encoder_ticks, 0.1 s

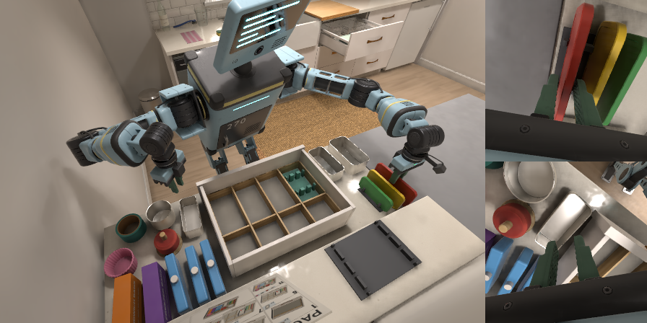R joints 133 91 -84 136 -72 107 -171, 296 -390 196, 0 0 -100, -62 79 0, 22. L joints 110 35 -80 58 83 -94 14, 643 329 86, 0 0 -100, -15 -99 0, 21. Torso joints 424. Base. Camera 825 -419 802, -60 32 -73, 52 85 -6
3556,3088,1097,3599,1224,3263,106,22,3300,2443,1134,2702,2993,980,2203,21,424,0,0,2048

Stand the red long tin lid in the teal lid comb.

3556,3088,1097,3599,1224,3263,106,22,3300,2443,1134,2702,2993,980,2203,7,424,0,0,2048
